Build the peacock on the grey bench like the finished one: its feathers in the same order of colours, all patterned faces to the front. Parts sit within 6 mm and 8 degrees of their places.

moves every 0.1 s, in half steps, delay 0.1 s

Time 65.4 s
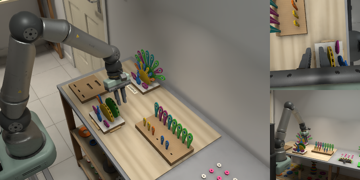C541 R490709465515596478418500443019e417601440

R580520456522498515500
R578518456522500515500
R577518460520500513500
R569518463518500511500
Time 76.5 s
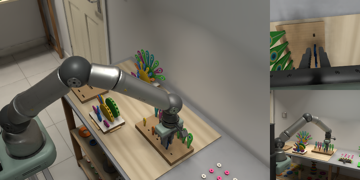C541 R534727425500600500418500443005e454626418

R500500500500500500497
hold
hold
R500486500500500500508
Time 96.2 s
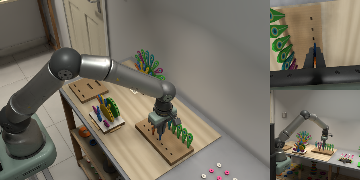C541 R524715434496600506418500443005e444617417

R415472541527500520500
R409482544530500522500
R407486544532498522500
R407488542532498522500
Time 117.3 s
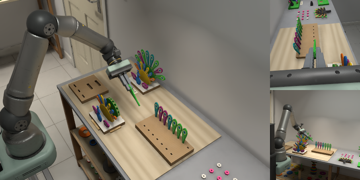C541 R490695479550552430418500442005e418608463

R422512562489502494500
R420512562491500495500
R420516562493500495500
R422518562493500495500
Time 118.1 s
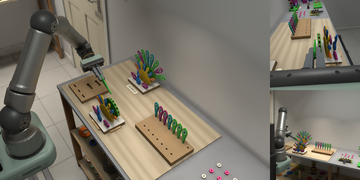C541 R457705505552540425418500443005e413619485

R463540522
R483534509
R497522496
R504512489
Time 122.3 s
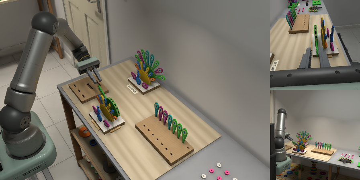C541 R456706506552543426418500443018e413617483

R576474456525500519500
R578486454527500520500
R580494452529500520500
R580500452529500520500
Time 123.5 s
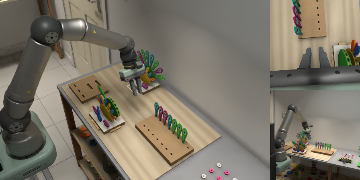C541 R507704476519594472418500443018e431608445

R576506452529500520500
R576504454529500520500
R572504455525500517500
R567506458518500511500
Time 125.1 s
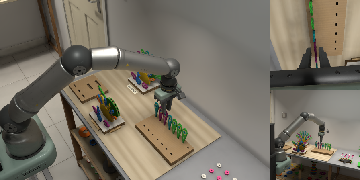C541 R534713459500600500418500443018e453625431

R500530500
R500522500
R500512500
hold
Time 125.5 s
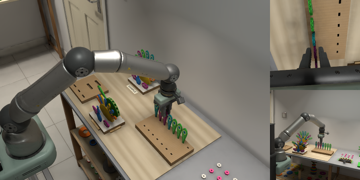C541 R534718459500600500418500443018e455626431

hold
R500498500500500500488
hold
R500500500
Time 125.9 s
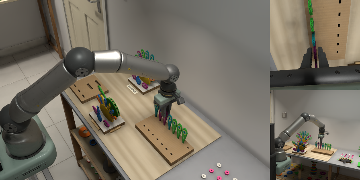C541 R534718459500600500418500443005e455626431

hold
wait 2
R500486500
R500474500
R498468498
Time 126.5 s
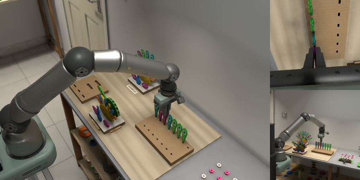C541 R534715459500600500418500443005e454625431

R491472495
R474472488
R455470482498500498500
R437464487493500495500
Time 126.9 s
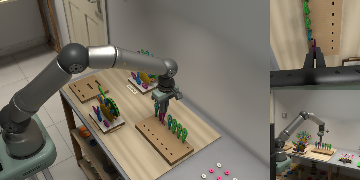C541 R528709457501600499418500443005e448619430

R423458497491500493500
R416456508489500492500
R416456519484500490500
R417460528482500490500
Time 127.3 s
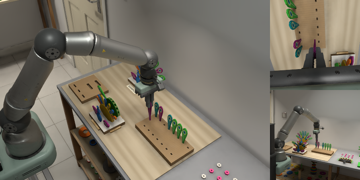C541 R511700458508599490418501443005e429606432

R420464536484500490500
R421468542482500489500
R422474546480500489500
R425478552480500489500
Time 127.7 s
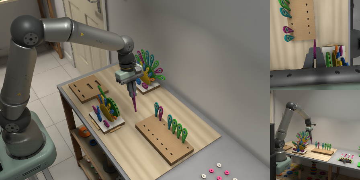C541 R493692467516596477418500443005e413599437

R427484553480500487500
R428490557478500485500
R428496561477500483500
R432504563475500483500
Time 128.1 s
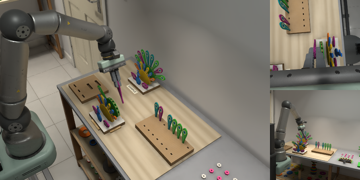C541 R477690480527588462418501443005e407598442

R432510563473502484500
R437516564473502482500
R441520563473500482500
R446528559478500485500
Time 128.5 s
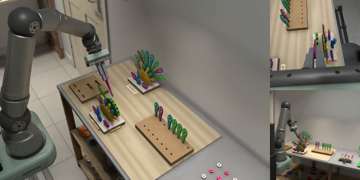C541 R463693493538574445418500443005e411602455

R455534551484500490500
R467532535491500495500
R481526521498500498500
R495520507
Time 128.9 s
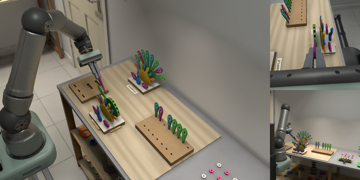C541 R456700502542567439418500443005e414607466

R503514495500500500500
R505508491e510502497
R503504493
R504504497
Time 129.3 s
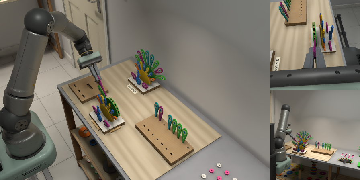C541 R456702501542567439418500443005e416608466

hold
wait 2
R500500498
R502502498
R505506495
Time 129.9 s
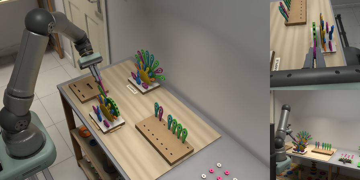C541 R456702501542567439418500443005e416608466

R505508493
R505508493
R505506493
R505508493
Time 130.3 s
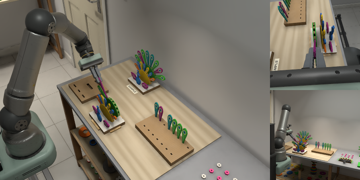C541 R458704499542567439418500443005e417608465

R505508493
R505508493
R505506493
R503506493
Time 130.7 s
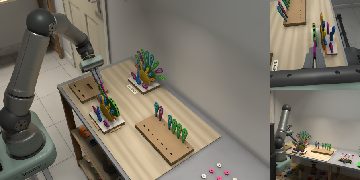C541 R459705498542567439418500443005e417608465

R503508493
R505508493
R505506493
hold
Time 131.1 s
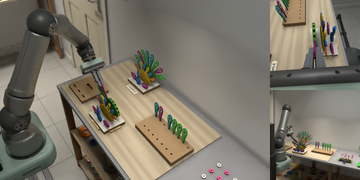C541 R460707496542567439418500443005e418608465

hold
hold
R500500500500500500513
hold
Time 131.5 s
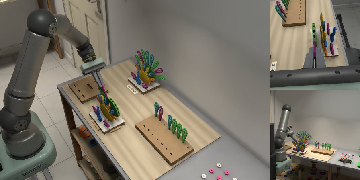C541 R460707496542567439418500443018e418608465

hold
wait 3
R492488511
R485476522
R483470525
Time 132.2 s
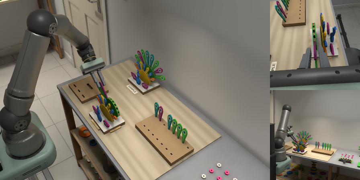C541 R459705498542567439418500443018e417608465

R490468518
R510466501502500500500
R532466481502500502500
R555470461507500505500
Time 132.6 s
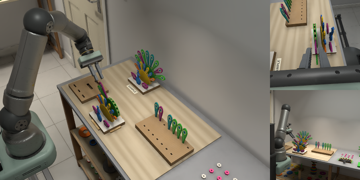C541 R459698500542568440418501443018e415606462

R571476449511500508500
R580486440516500510500
R582496439518500511500
R580502440518500513500
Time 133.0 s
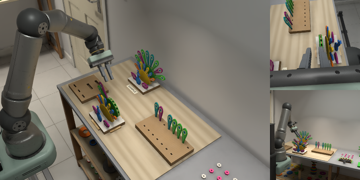C541 R475694488537576447418500443018e414602451

R580506442518500513500
R582510441518500511500
R582512441518500511500
R580514440520500513500
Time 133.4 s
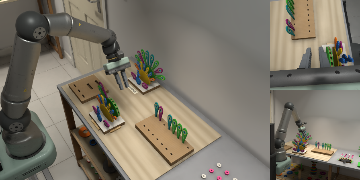C541 R492696475529586458418500443018e419602444

R580514442520498513500
R580514442520498511500
R581516444518500511500e557526461
R583516443518500513500
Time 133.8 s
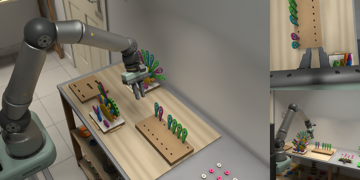C541 R510699462520594471418500443018e429606436

R583516443520500513500
R581514444520500513500
R581512444520500513500
R581512444520500513500
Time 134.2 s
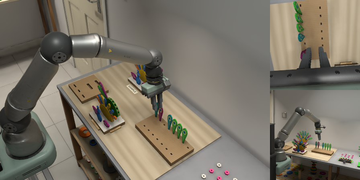C541 R528702450510598486418500443018e444616427

R581512444518500511500
R579512446513500508500
R572512451511500506500
R553514464
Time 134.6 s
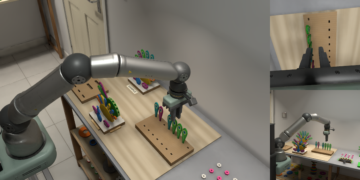C541 R546704437501600498418500443018e459632420

R535518477
R517516489500500500500
R506514497
R500508500
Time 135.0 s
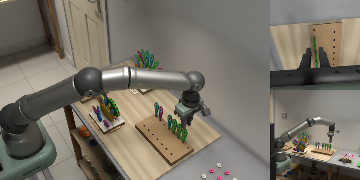C541 R552708433500600500418500443018e464639420

hold
hold
hold
R500512500
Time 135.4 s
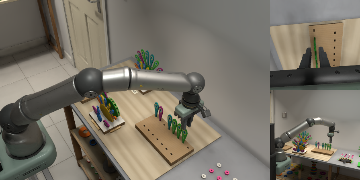C541 R552709433500600500418500443018e463639420

R502524500
R502534500
R500536500
R498532500
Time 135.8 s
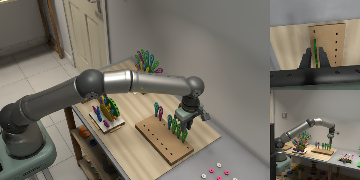C541 R552715433500600500418500443018e464640419

R500522500
hold
hold
R500500500500500500488
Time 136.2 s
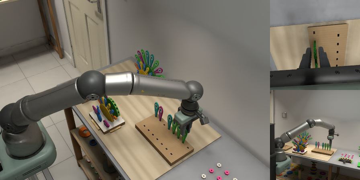C541 R552718433500600500418500443018e465641419

hold
hold
hold
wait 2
R500486500
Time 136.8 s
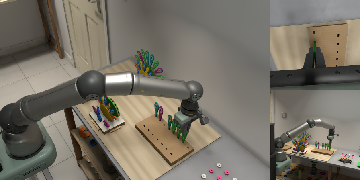C541 R552718433500600500418500443005e465641419

R500472498
R497466496
R495468495
R478472491
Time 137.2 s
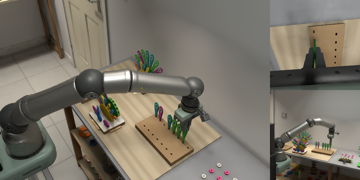C541 R552712432500600500418500443005e463639419

R456476490
R436472502
R420470520500500500500
R414468535498500498500
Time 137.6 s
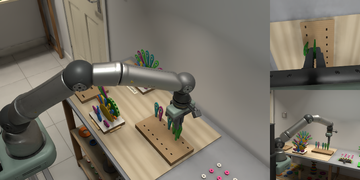C541 R539706433500600500418500443005e452625417

R415466543
R417468551496500499500
R419472553496500499500
R421472556496500499500
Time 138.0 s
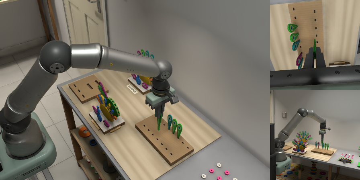C541 R520699444503600497418500443005e437611422

R423474556496500499500
R422476560493500497500
R422478560493500495500
R424480560491500495500
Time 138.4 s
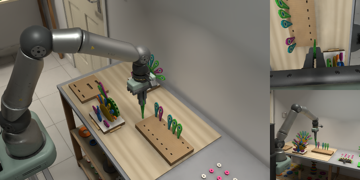C541 R503694456506600492418500443005e422602428

R426482562491500493500
R429486565489500492500
R427488564487500492500
R429490563482500490500
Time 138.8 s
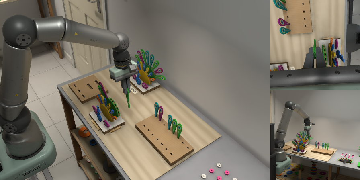C541 R487690470512598484418500443005e410598434

R429492563480500487500
R431496565478500485500
R432498563478500485500
R436504560480500487500
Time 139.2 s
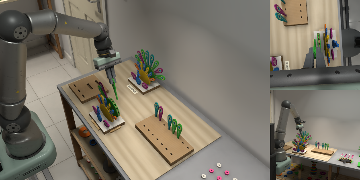C541 R471689484522592468418500443005e406597440

R443508553484500490500e516508526
R460512540491500493500e519508519
R475516524
R487518510
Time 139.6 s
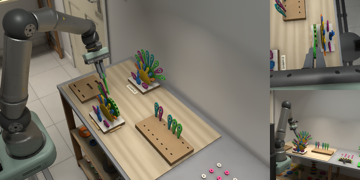C541 R462692493528588461418501443005e409599444

R500516498
R505510495
R503506495
hold
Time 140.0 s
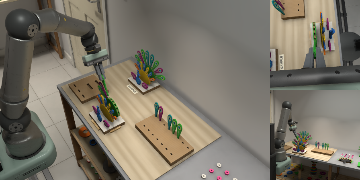C541 R462694493527588461418500443005e410599445

hold
R500500500
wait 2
R502504500
R502506498
R501508496
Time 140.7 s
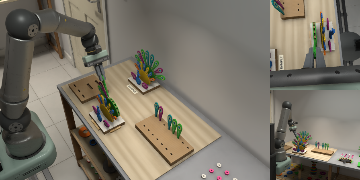C541 R462695492527588461418500443005e410599445

R503510495
R503510495
R503510495
R503510495
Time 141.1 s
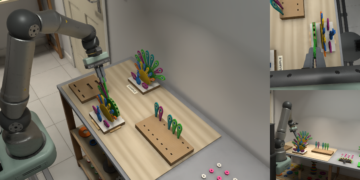C541 R463697491527588461418500443005e411600445

R503510495
R501510496
R501510496
R503510495
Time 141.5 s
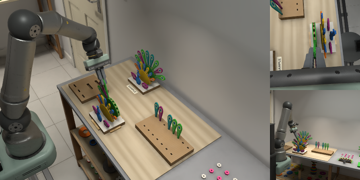C541 R464699490527588461418500443005e412600445

R503510495
R504510497
R502506498
hold
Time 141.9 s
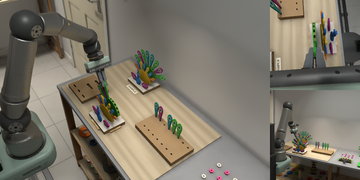C541 R464701490527588461418500443005e413600445

hold
hold
R500500500500500500513
hold
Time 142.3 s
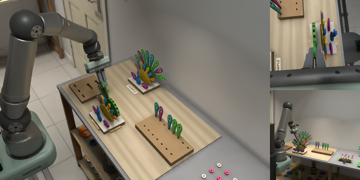C541 R464701490527588461418500443012e413600445

hold
hold
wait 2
R497484507
R492468513
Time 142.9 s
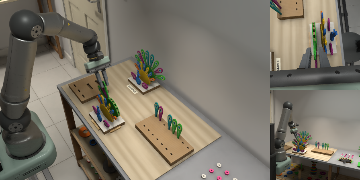C541 R464700490527588461418500443018e412600445

R490462516
R496462511
R518464497
R543472479502500502500
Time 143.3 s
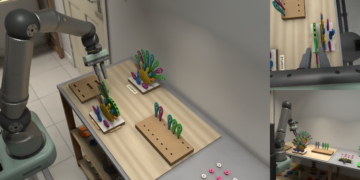C541 R464692492528588461418500443018e409599444

R568484466507500505500
R583496457511500508500
R590508452514500510500
R590514450514500510500
